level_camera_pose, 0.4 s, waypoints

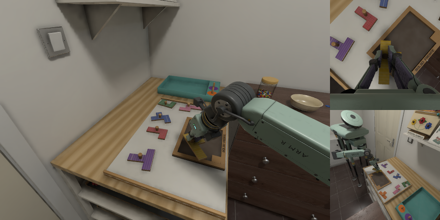R 101 378 400, -19 86 47, 93 1 37, 15. Base. Camera 1282, 0 55 83, 100 0 0
R525594350481586547593501537015 B500500500

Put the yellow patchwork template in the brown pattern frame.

R529595375503586551600500493000
